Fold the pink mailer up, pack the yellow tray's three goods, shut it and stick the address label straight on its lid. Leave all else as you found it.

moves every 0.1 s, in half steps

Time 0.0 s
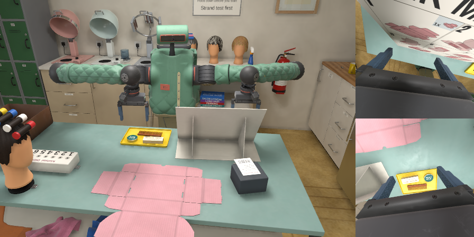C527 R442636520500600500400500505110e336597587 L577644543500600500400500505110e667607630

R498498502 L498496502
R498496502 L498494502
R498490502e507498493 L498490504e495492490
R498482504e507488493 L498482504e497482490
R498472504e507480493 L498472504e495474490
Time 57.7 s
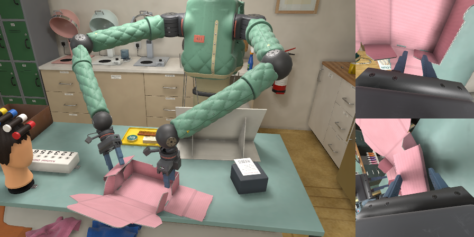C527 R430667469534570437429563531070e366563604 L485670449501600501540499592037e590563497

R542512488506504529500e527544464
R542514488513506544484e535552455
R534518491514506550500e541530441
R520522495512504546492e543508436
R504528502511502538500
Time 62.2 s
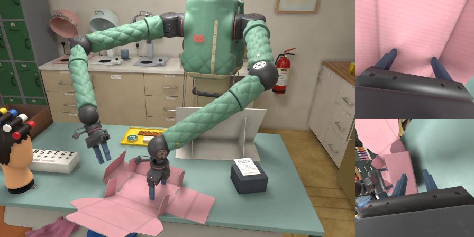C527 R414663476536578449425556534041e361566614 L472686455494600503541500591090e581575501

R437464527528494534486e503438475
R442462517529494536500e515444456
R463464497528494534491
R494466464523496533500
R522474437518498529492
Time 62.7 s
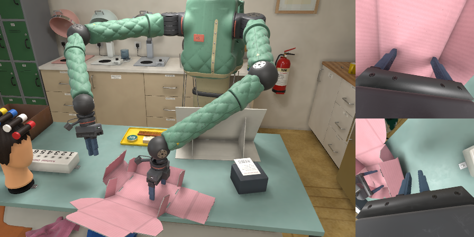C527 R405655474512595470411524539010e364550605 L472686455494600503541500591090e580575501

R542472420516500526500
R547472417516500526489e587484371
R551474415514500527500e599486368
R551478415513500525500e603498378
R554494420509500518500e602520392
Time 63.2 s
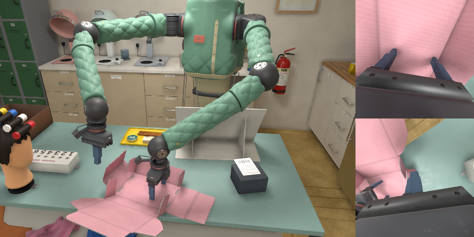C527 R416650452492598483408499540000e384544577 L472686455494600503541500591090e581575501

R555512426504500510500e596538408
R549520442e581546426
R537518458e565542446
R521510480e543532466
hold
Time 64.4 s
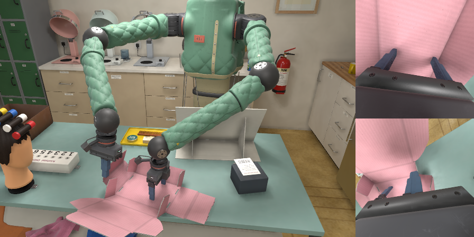C527 R426654440489598483408497540000e399549563 L472686455494600503541500591090e581575501

hold
hold
R500514504
R500530507
R501538509
R500534507
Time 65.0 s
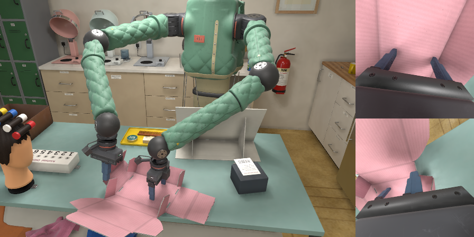C527 R425658441489598483408497540000e399552563 L472686455494600503541500591090e581575501

R500536507
R501534509e524534485
R505522516
R511502521498500501500
R513500529495500503500
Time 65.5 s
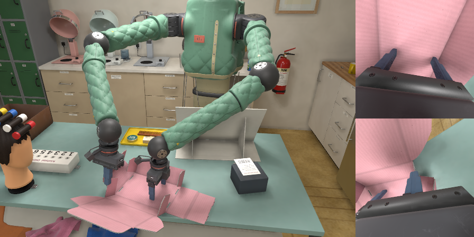C527 R426665444489598483408497540000e398554563 L472686455494600503541500591090e581575501

R516502533493500504500
R518502536493500504500
R518504536493500504500
R518508536490500504500
R518510536490500504500e494506506
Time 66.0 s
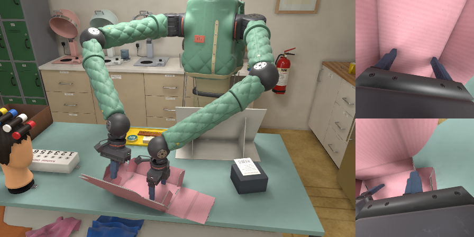C527 R430665452485596475409496540000e393550568 L472686455494600503541500591090e580575501

R515512535490500504500e498506501
R514514531491500505500e502510499
R513516529493500504500e502516499
R513518529492500503500e500520500
R511518526492500503500e502520499
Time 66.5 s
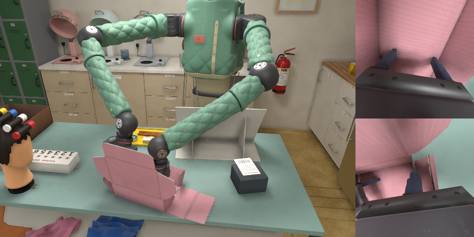C527 R433669460482593468409497540000e389549571 L472686455494600503541500591090e580575501

R511518526493500504500e503520498
R508516521e509518492
R505516516
R502518511
R503520508
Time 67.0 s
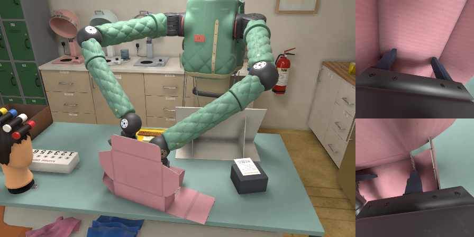C527 R435671463480591464409497541000e388549572 L472686455494600503541500591090e580575501

R501520506
R501520506
hold
hold
L504488502
L505462504
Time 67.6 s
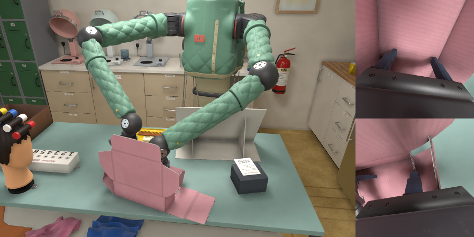C527 R435671463480591463409496541000e388550572 L472685455494600503541500591090e580575501

L505422504e514466492
L509398506501500502497e519450488
L522398505500500500500e526448489
L536414506499500498485e534460491
L562442502499500494500e546466495
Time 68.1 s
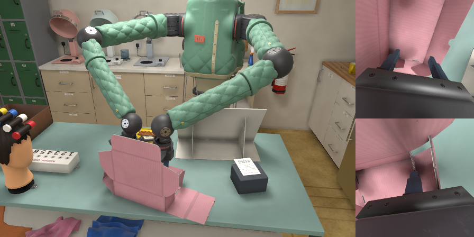C527 R435671463480591463409496541000e388550572 L478662456494600502541501591075e590560497

L586466499497500492491e553476495
L592486497497500492500e553484498
L577502499499500494500
L547518499500500496500
L517532501501500497491
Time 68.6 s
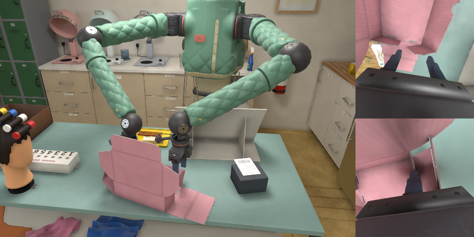C527 R435671463480591463409496541000e388550572 L495662455499600500541501591066e605555497

L499526494
L494514487500500500490
L492506484
L493506481498500501490
L490508480
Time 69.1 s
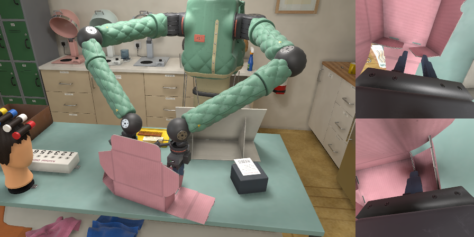C527 R435671463480591463409496541000e388550572 L494666451499600500541500591037e602559497

L492510479
L490512480e462522503
L491514477e456524501
L492514479
L492514484
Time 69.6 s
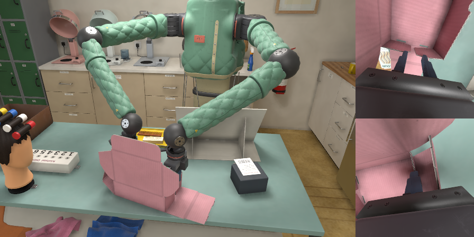C527 R435671463480591463409496541000e388550572 L491669445499600500541500591037e596561497

L495512489
L500510496
L502510499
L503512501
L502512503
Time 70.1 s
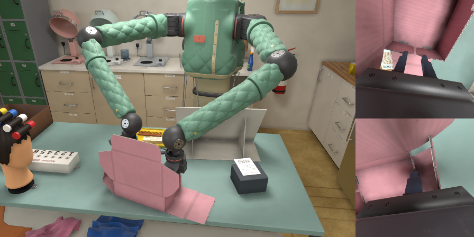C527 R435671463480591463409496541000e388550572 L490670444499600500541501591036e594563497

L502512503
L502514503
hold
hold
R501492506
R504460507e500486500
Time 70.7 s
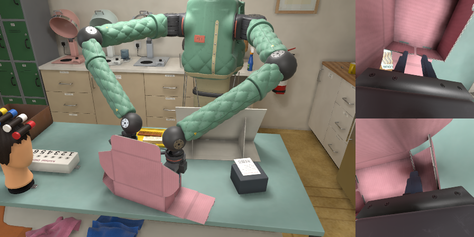C527 R435670464480591464409496541000e388550572 L490670444499600500540501591036e594563497

R506420506e496460505 Le482518504
R506396510501500497510e490446511
R497406518498500489509e472464531
R481426523495500480531e456484551
R451466531487498461500e431518585
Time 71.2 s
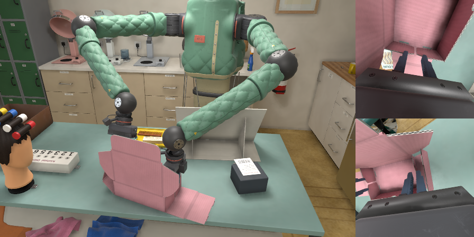C527 R433649467490592462409507540020e380538582 L490670444499600499540501591036e594563497

R427494538480498444540e413550618
R418506539478498441524
R422506537479498443500
R437508532481500451511
R454516524484500458500
